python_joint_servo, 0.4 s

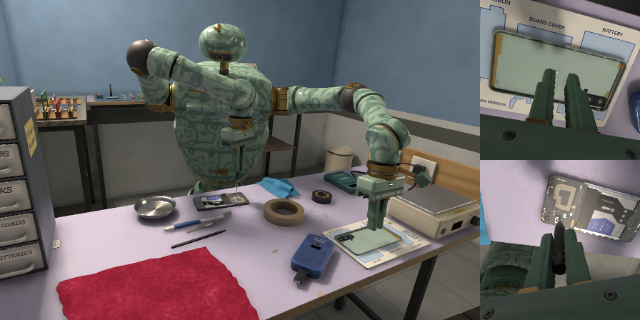R joints 139 3 -111 97 -86 84 -164, 476 40 104, 1 -1 -100, 69 -72 1, 11. L joints 125 36 -123 57 -94 85 15, 707 358 54, 12 2 -99, 40 -92 3, 12. Torso joints 139. Base. Camera 1282 -34 419, -94 9 -34, 8 100 5
right.servo_j([2.420, 0.046, -1.931, 1.688, -1.499, 1.458, -2.863])
right.gripper.move(0.011)
left.servo_j([2.182, 0.621, -2.147, 1.000, -1.634, 1.478, 0.264])
left.gripper.move(0.012)
torso.move(0.139)
base.move(0.000, 0.000, 0.000)

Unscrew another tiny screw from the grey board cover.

right.servo_j([2.413, 0.049, -1.936, 1.692, -1.505, 1.449, -2.865])
right.gripper.move(0.000)
